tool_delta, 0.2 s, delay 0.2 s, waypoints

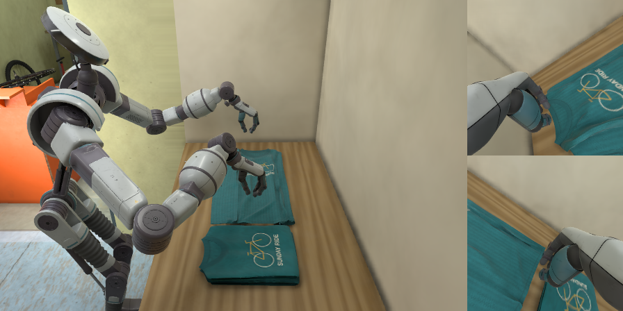R 63 836 1217, 0 100 -1, 100 0 -1, 9, tips 21 43 153, 30 73 155, 6 71 154. L 70 837 1824, 0 100 1, -100 0 0, 12, tips 20 -42 153, 30 -75 155, 5 -74 154. Base. Camera 994, -1 48 88, 100 1 0

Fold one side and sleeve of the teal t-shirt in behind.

R505468536500501499508t500495500i499505500m500506500 L503529537499501500510t501507501i499494500m500493500 B499500500
